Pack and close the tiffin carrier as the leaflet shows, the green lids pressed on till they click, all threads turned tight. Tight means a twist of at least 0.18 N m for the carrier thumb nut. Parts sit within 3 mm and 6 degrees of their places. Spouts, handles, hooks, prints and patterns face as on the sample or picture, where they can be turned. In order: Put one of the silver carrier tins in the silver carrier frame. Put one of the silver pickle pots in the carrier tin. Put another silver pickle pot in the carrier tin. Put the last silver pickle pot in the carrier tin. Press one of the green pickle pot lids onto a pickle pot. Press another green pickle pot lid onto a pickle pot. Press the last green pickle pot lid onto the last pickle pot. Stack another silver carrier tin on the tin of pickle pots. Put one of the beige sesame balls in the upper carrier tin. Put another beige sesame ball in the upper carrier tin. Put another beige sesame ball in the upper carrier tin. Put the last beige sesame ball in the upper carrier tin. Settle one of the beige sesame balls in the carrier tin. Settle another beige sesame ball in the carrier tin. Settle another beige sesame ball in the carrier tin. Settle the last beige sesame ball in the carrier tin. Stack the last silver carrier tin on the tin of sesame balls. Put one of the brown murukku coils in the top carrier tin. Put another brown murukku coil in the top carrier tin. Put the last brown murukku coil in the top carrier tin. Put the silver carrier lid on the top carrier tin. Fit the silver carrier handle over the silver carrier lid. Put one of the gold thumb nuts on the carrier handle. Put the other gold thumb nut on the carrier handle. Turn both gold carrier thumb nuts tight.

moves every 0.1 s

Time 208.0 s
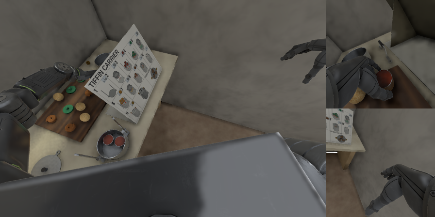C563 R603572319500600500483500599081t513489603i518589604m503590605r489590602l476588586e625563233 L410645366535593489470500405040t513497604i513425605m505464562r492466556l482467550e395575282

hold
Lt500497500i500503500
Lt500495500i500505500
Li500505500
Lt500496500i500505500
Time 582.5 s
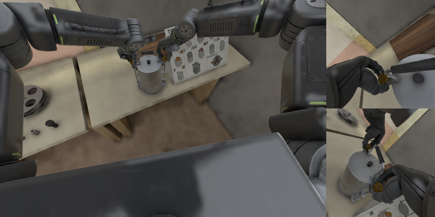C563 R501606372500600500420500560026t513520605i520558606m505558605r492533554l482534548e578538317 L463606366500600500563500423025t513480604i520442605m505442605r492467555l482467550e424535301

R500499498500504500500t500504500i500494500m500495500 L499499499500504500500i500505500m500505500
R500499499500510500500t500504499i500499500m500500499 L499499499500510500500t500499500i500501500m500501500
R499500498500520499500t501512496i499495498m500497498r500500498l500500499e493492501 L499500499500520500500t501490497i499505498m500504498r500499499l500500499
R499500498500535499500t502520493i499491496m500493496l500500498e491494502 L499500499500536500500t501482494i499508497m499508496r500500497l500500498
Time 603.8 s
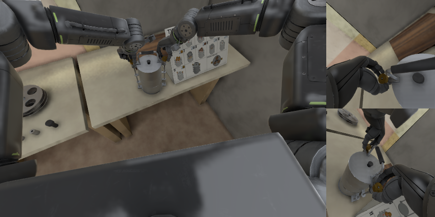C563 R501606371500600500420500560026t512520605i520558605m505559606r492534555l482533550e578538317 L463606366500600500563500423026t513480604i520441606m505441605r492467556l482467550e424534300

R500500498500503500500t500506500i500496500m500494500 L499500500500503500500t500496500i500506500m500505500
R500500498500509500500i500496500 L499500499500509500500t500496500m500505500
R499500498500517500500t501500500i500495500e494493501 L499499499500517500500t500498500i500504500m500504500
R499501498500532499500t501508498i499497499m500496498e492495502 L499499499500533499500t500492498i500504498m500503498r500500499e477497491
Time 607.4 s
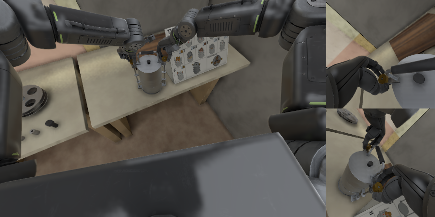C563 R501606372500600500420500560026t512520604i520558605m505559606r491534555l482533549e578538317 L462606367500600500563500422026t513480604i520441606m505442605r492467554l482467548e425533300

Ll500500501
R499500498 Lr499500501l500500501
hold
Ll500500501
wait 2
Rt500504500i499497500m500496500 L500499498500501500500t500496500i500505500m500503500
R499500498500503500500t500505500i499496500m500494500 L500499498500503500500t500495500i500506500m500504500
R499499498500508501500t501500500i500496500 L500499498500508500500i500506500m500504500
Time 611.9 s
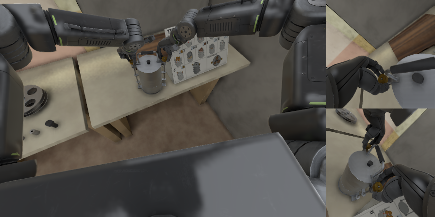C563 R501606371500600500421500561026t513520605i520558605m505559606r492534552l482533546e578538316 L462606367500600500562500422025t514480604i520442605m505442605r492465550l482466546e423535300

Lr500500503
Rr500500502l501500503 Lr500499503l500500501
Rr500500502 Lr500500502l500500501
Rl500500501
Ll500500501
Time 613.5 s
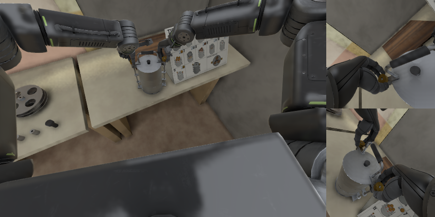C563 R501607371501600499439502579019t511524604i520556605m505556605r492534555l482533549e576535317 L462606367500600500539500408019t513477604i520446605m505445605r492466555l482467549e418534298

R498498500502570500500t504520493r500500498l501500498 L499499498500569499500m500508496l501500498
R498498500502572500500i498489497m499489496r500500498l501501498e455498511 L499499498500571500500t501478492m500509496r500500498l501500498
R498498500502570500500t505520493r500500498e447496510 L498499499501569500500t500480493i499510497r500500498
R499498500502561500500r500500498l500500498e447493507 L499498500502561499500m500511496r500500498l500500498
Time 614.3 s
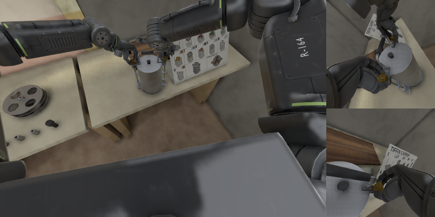C563 R501607371500600500542500591018t511524604i519555605m505554605r492534550l482533545e556533321 L463607367500600500438500422017t514475604i521446605m505445605r492466550l482467545e404541292

Rr500501498l500501499
Lr499499498l500499499
hold
R499498499500498500500t503514496i499493498m500494498 L500498499500497500500t499487496i499507498m500507498r500500499
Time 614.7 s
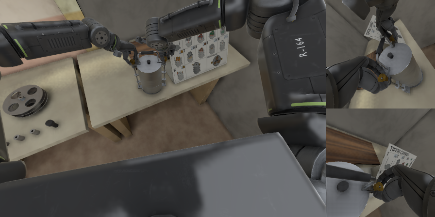C563 R501607371500600500542500591018t512524604i519555605m505554605r492535548l482534544e556533321 L462607367501600501437501423017t514475604i521446605m505445605r491465548l482466543e403541292

R499499499500491500500t501503499i500498499m500499499r500500501 L500499499500490500500t500497499i500502499m500502499r501501501l500501500
R500499499500480500500t500499500i500501500m500501500 L500499499499480500500t500501500i500499500m500499500
R500499499500464500500t500499500i500501500m500501500e527498496 L501500499499465500500t500501500i500498500m500499500e511486505
R500499499500450500500t500498500i500502500m500502500 L500499499499451501500t500501500i500498500m500498500
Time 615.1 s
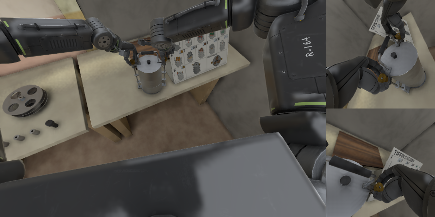C563 R501607371500600500521500598022t512522604i519556605m504556605r492535549l482534544e559532320 L463607366500600499455499411021t514477604i521444605m506443605r493466549l482467544e405538292

R500499499500439500500i500503500m500502500 L501499499500439500500t500501500i500498500m500498500
R501500498500431501500t500499500i500502500e543503491 L501498500501430500500i499499500
R502499498500430501500m500500499 L501498500502429500500
R502499499500433501500m500499500 L501497500502432501500m500501500e547496521
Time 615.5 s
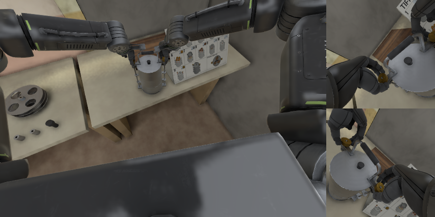C563 R501607371501600498454502589025t512520604i520558605m504558605r492535549l482534544e572533318 L462607367501600498523498403024t514478604i520443605m506441605r493466549l482467544e412535296

R501498500501442502500t500499500l500499501e523522497 L500498499502441501500t500501500r500500502l500500501
R500497501502460502500 L500499498501459501500t500501500i500499500
Rr500499501 L500499498
R499498500501490502500m500501500r500498502l500499503 Lr499500501l501500501
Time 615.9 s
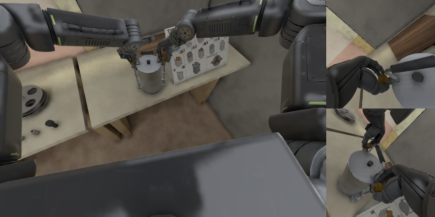C563 R501607371501600500421501562025t512520604i520558605m504557605r492534550l482533545e577537317 L462606367500600500561500421025t514479604i520442605m506442605r493467551l482467545e422535300

Rr500498503 Lr499500501l501500501
Rt501500500m501501500r500500502l500500503 Lt499500500m500499500r499500502l500500501
Rr500500501 Ll500500504
Rt501501500r500501501 Lr500500502l500500503
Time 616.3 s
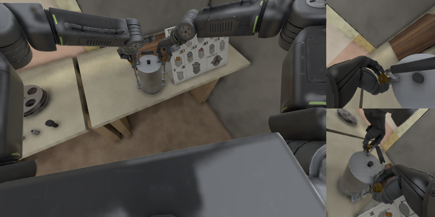C563 R501607371500600500420500560026t512519605i520558605m505558605r492533552l482533548e578538317 L463606367500600500562500422025t513479604i520442605m506442605r492467552l482468547e424535300

Lr500500502
Rt501505500i500497500m500497500r500500503l501500502 Lt500497500i500504500m500504500r500500503l500500502
R500499498500501499500t501501500i500496500m500495500 L499499499500501500500t500496500i500505500m500505500
R500499498500504499500i500496500 L499499499500504500500t500496500
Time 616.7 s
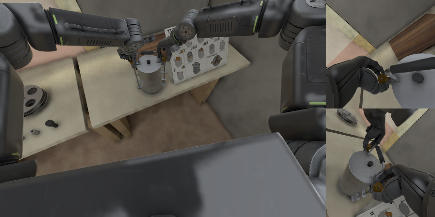C563 R501607371500600500420500561022t512520605i520555605m505555605r492533555l482533550e578538317 L462606367500600500562500422021t513478605i521445605m506444606r492467555l482468550e423535301

R499499498500510500500t500503499i501500500m500501500l500500501 L499499499501510500500t500499500i499500500m499501500
R499499497500520500500t501509498i500499499m500499499l500500499e494491501 L499499499501519500500t500492498i499503499m499503498r500499499l500499499e488497495
R499499497500536499500t501515497i499496499m500496498r500500498l500500498e491493502 L499500499500535500500t501486496i499505498m499506497r500500497l501500498
R499499498500550499500t502518495i499493498m499493497 L499499499500550500500t501483495i499507498m500507497
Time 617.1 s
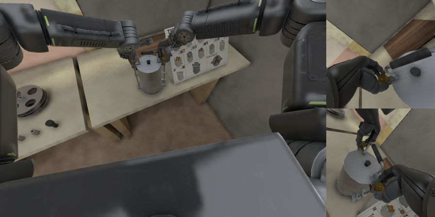C563 R501607371501600499436501577019t512524604i520555605m506556605r492533554l482533549e577536317 L462607367500600500543500410019t513477604i520445605m505445605r492466554l482467549e420534299

R499499499501563500500t502515496r500500497l500500498 L499499499500563500500i499508498m500507498r500500498l501500498
R499499500502571500500i499492498m499490497l501500498e462496510 L499499498500570499500r500500498l501500498e461505481
R499498500502572500500r500500498e453494510 L499499498500571499500r500500498
R499498500502569500500r499500498l500500498e445493509 L499499499501568499500r500500498l500500498
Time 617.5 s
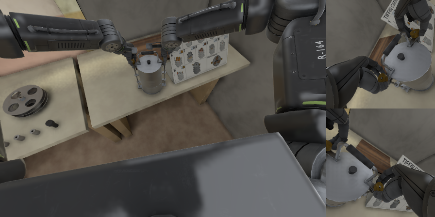C563 R501607371500600498501502600018t512524604i520554605m505555605r492533552l483533547e569535319 L463607366499600498474497403018t513476604i520445605m505445605r492466551l483467546e409535294

R500498499502558499500r499500498l500500498e448493506 L500499500503557498500
R500498499502539499500 L500498500503538498500t500486495r500500498l500500498
Rt503516495m500492497r500501498l500500498
Lt499487496i499507498m500505498r500500498l500499498
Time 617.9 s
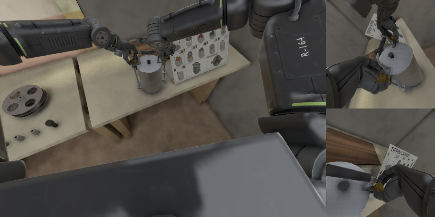C563 R501607371500600500541500591018t511524604i520554605m505555605r492534549l482533544e557532321 L463606367500600500438500422018t514476604i520445605m505446605r492467550l482467544e404540292

Lt499486496i499508498m500506498r500499498
Lt499484496
Rr500501499l500501499 Ll500499499
Lt499484495r500499499
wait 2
R501498499r500501499l500501500
Lr499499500l500499500
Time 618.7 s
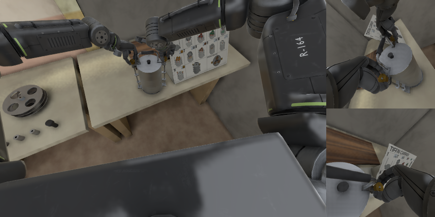C563 R501607371500600500543500590018t512524604i520554605m505555605r492535547l482535543e556532321 L463606367500600500437500422018t513476604i520445605m505446605r492465547l482466543e404541292

hold
hold
R501498499500492500500t501508498i500497499m500495498 L500499499500492500500t499491498i499505499m500503499
R501498499500482500500t500501500i500499500m500499500 L500499499500483500500t500499500i500501500m500501500r501500500l500501500
R501498499500466500500t500499500i500501500m500501500e525497497 L501500499500467501500t500501500i500499500m500499500e509486503
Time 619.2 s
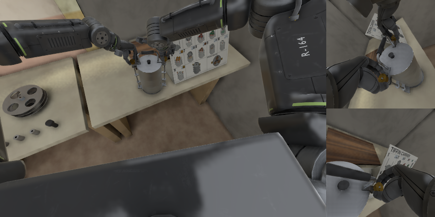C563 R501606371500600500537500593019t512523604i520554605m505555605r492536547l482535543e557532321 L463606367501600500442500419019t513477605i520445606m505445605r491464547l482465543e404539292

R501499499500453500500t500499500i500502500m500502500 L501500499500453501500t500501500i500498500m500498500
R501499499500440500500t499499500i500503500m500503500 L501500499500440500500t500502500i500497500m500498500
R501500499500432500500e543503491 L501499500501431500500m500498500
R501499498500429501500 L501498500502429500500i500498500
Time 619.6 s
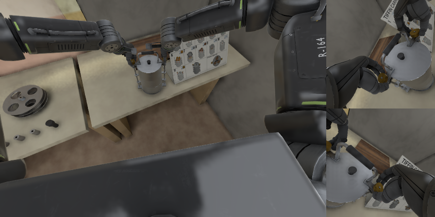C563 R501607371501600499483501599024t512521605i520557605m505558606r492536547l482535543e569532319 L463607366500600498492498400024t513479605i520442606m505442606r492464547l481466543e409536294

R501499499500432501500r500499502l500499502 L501498500502431500500e546494520
R500498500501439502500t501500500i500501500r500499503 L500498499502438501500r499501501l501501502
R500497501502456503500r500497504l501498505 L500498498501455501500l501502502
Rr500499505 Li500501500r500502505l501501504
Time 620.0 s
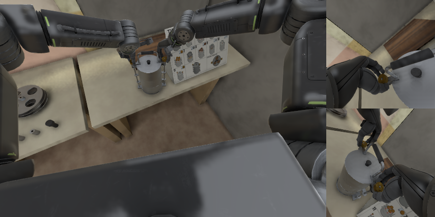C563 R501607371502600499426502568025t512521605i520558605m505558606r492534550l482534545e576535317 L462607367501600500555500416026t513480605i520441606m505442606r492465548l482467544e421535300

Rl500500503
Rl500500502 Ll500500502
Rm501500500r500500502 Lr500500502l500500503
Lr500500502
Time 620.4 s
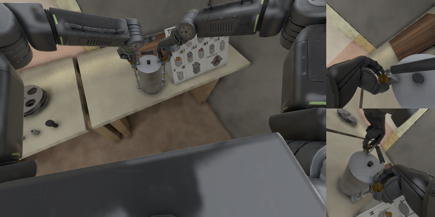C563 R501606371500600500420500560025t512521605i520558605m505558606r492534554l482533549e578537317 L462606367500600500563500422026t513480605i520442606m505442606r492466552l482467547e424535301

Rr500500502l500500501
Lr500500502l500500502
hold
R499500498
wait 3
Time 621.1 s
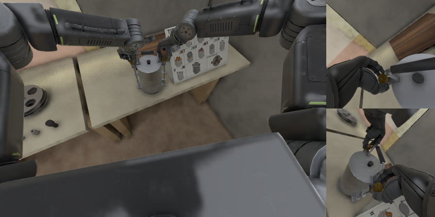C563 R501607371500600500420500560025t512521605i520558605m506558606r492534556l482533550e578537317 L463607367500600500563500422026t513480605i520442606m505442606r492466555l482467550e424535301

R499499498500501500500t500504500i500498500m500496500 L499500499500501500500t500496500i500504500m500503500
R499499498500503500500t500506500i500495500m500494500 L499500500500504500500t500494500i500506500m500506500
R499499498500509500500 L499500499501509500500t500496500i499504500m500503500
R499500498500517499500t500502499i500498500m500498499e494493501 L499499499501517500500t500494499i499503499m500502499l500500499e489497495
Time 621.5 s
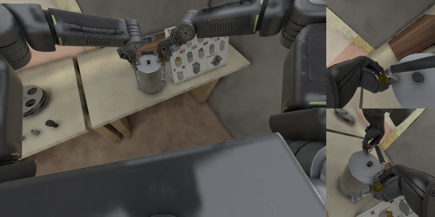C563 R501607371500600500423500564021t512522605i520555606m506555606r492534556l482533550e577537317 L462607367500600500559500419020t513478605i520445606m505444606r492466555l482467550e423535300

R499500498500533499500t501508498i499498499m499496498r500500499e492496502 L499499499500533500500t501488496i499505498m500504497r500500498l501500498
R499500498500548499500t502514496i499496499m499493497r500500497l501500498 L499499499500547500500t501483494i499507497m500507496
R499499499501561500500t503518495i499493498m499490496 L499499499500561500500m500507497r500500497l501500498e461502483
R498498500502570500500t504516495i499492498 L499499498500569499500t500483495i499507498m500507498l501500498
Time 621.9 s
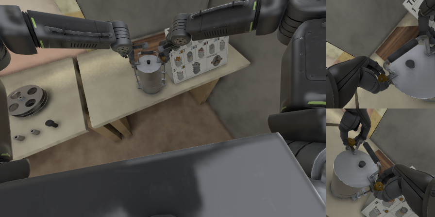C563 R501607371501600498461502592018t511525604i520556605m505556606r492534553l482533548e574535317 L463607367500600499515499401017t514476604i520447605m505445604r492466553l483467548e415534297

R498498500502571500500r500500498l500500498e454497511 L498499498500572499500t499483495r500500498
R499498500502569500500r500500498e447496510 L498499499501569499500m500508498r500500498l500500498
R499498499502561500500r500500498l500500498e446493507 L499498500503561498500t499485495i499508498m500509497r500500498l500500498
R499498498502543499500r500500498l500501498 L499498501503542498500
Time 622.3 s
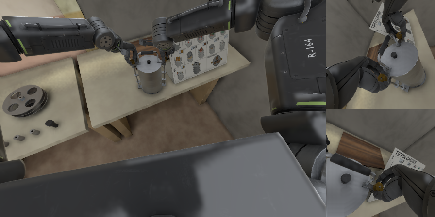C563 R501607371499600499529501596018t512524604i520555605m505554605r492534551l482533546e561533320 L463607366499600498448498415017t514475604i520446605m505445605r492467550l483467546e406538293

L499498501503524498500t499485495r499500498l500500498
Rr500500498l500501498
hold
hold
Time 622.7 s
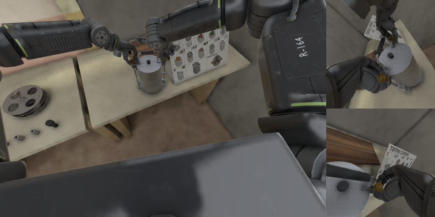C563 R501607371500600500543500590018t511524604i520555605m505554605r492534549l482534544e555532321 L462607367500600500436501423017t514476604i520447605m505445605r492467549l482467544e403542292

Rr500501499l500501499 Lt498484495m500507497r500499499l500499499
hold
Rt503511497i499495499m500494498 Lt498489497i499504499m500505498
Rt501503500i500499500m500499500r500499500l500499500 Lt500497500i500501500m500501500r500501500l500501500
Rt500499500i500501500m500501500 Lt500501500i500499500m500499500r500501501
Rt500499500i500502500m500501500r500499501 Lt500501500i500499500m500498500
Rt500498500i500502500m500502500 Lt500501500i500498500m500498500l500500501
Ri500503500m500502500 Lt499502500i500497500m500497500
Rt501493500i500507500m500507499r500500501l500500501 Lt499506499i500493500m500493500r500500501l501500501
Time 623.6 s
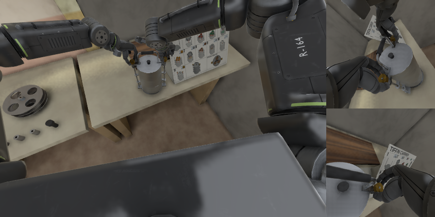C563 R501607371500600500543500590024t511521605i520558605m505558606r492533549l482534544e555532321 L462606367501600500436501423024t515479605i520443605m505442605r492467549l482467544e404542292

Rt501492500i500508500m500509499r500500503 Lt498510499i500490500m500492500r500500502l501500503
Rl501499504 Lt499507500r500499504
Rt501496500l500499503 Lt499504500l500501502
Rm501501500r499501503 Lr500500502l500500501
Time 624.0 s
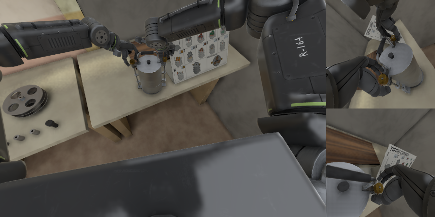C563 R501607371500600500543500590040t512513605i520565605m505566605r492533552l482533547e555532321 L462606367501600500436501423040t513487605i520434606m505435605r492466553l482468547e404542292

Rl500500501 Lm500499500r500500502l500500501
R501498499500499501500r500501503l500500501 L500498498500499499500l500500502
R502495500500497505500r500500502 L499495498499497496500r500500502
R503492500500493509500l500500501 L498492498498493492500
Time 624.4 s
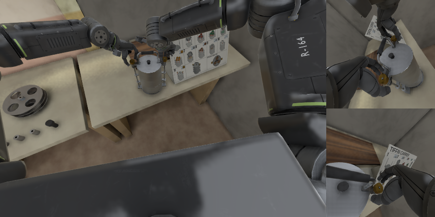C563 R501606371498600500541501591040t512513605i520565605m506566605r492534555l482533548e556532321 L462606367502600500437502422040t513487604i520434606m505434605r492467555l482468549e403542292

R505493501499489514500l500500501 L496493499496490487500l500500501
R506495501499485517500l501500501 L495495499495487484500
R507498501499483520500l501500501 L495498499495485481500
R507499501499483521500e545511491 L494500498495484480500
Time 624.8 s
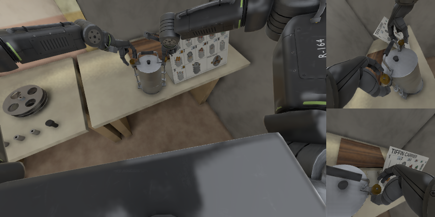C563 R502605372481598497527508596040t512513605i520565605m506566605r492534555l482533549e567533319 L461605367519598496449507414040t513487604i520434606m505434605r492467555l482468550e400544290

R507500501500483522500l500500501e543513490 L494500498495484480500
R507499502500483522500 L493500497495484480500
R507500502500482522500 L493500498495484480500
R506500502499482521500 L494501498495484480500
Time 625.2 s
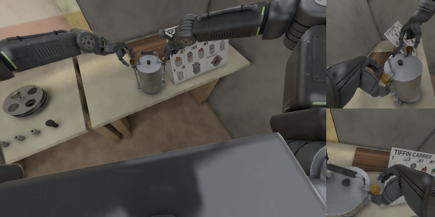C563 R503605372461592491506512599040t512513605i520565605m506566605r492534555l482533550e580537316 L460605367540592496466511406040t513487604i520434606m505434605r492467555l482468550e395548286

R506501502499482521500e521514493 L494501498495484479500e489511490
R506501502499482521500e523521491 L494501497495484479500e489510491
R506500502500483522500 L494501497495484479500
R506500503500483522500 L494501497495484480500
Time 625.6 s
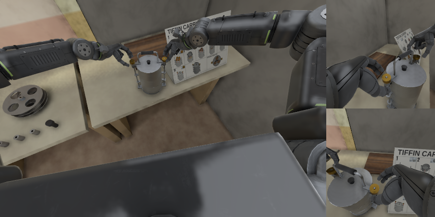C563 R504605372444581481484513598040t512513605i520565605m506566605r492534555l482533550e588543313 L459605366559581500485511402040t513487604i520434606m505434605r492467555l482468550e392550283

R506500504500483522500 L494501497495484480500
R506501504500483522500 L495501497495484480500
R506501503500483522500 L494501497495484479500
R506501502500483521500 L495501497495484480500
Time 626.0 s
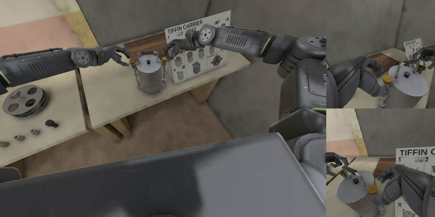C563 R505605374433567469465508593040t512513605i520565605m506566605r492534555l482533550e592558310 L457605366574567507504506400040t513487604i520434606m505434605r492467555l482468550e389552280

R505500502500484520500 L495501496495486482500
R504500501500487517500 L496500497496488485500
R503500500501491512500
hold
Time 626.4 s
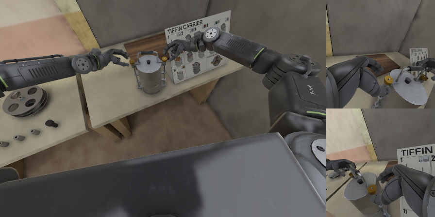C563 R506605374427555460452501588040t512513605i520565605m506566605r492534555l482533550e590570309 L456605366582555514516501401040t513487604i520434606m505434605r492467555l482468550e388552279

hold
L501499498500499499500
R500499499500500500500
hold
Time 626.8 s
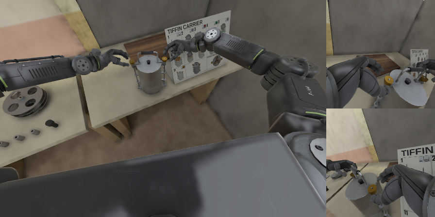C563 R507605374427554459451500587040t512513605i520565605m506566605r492534555l482533550e590571309 L456605366583554515517500402040t513487604i520434606m505434605r492467555l482468550e388552279

hold
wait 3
L502499498
hold
hold
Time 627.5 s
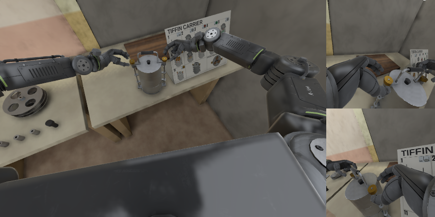C563 R507605374427555459451500587040t512513605i520565605m506566605r492534555l482533550e590571309 L457605366583554515517500402040t513487604i520434606m505434605r492467555l482468550e388551279

R500499498
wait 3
Lt499501500i499498500m500502499
Lt500507501i498492501m499513493
Lt499515501i495483501m499522481
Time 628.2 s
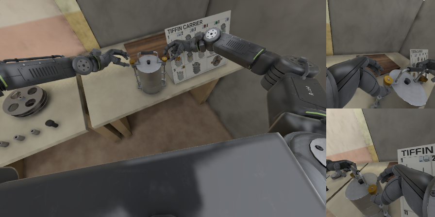C563 R506605374427555459451500587040t512513605i520565605m506566605r492534555l482533550e590571309 L457605366583554515517500402043t513491605i519429606m504442602r492467555l482468550e388551279

Lt500520499i495480498m500526468
Lt500517498i494485497m501517465
hold
hold
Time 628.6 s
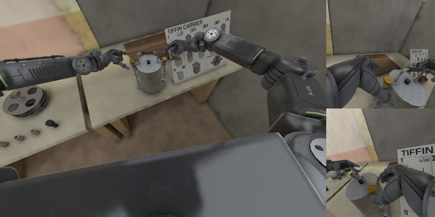C563 R506605374427555459451500587040t512513605i520565605m506566605r492534555l482533550e590571309 L457605366583554515517500402060t513510603i513412604m505463564r492467555l482468550e388551279

hold
Lm500500499
Rt500499500i499502500m499498500
Rt500493501i498509501m499488494
Rt500485500i495517500m499476480
Rt500480499i495520499m500473466
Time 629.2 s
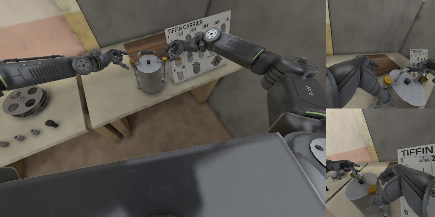C563 R506605374427555459451500587045t512507606i518574606m506554598r492534555l482533550e590571309 L457605366583554515517500402061t513510603i512411604m505463563r492467555l482468550e388551279

Rt500483498i496515498m499484467
Ri496508498m500493477
Rm501498492
Rm501499495
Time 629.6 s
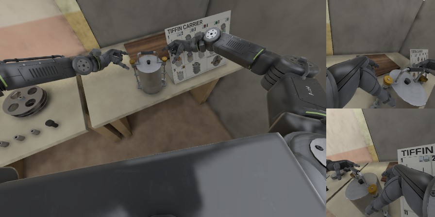C563 R506605374427555459451500587059t512490603i513588604m505536565r492534555l482533550e590571309 L457605366583554515517500402061t513510603i512411604m505463563r492467555l482468550e388551279

Rt500504501i499499500 Lt500499500i500501500
Rt501509500i500493501 L502500498t500494501i500506501
R499500499500499500500t501512495i500489496 L504501499t500491499i500511497
R498500498500498500500t500513489i500487490 L505502499500501500500t500488494i500512491
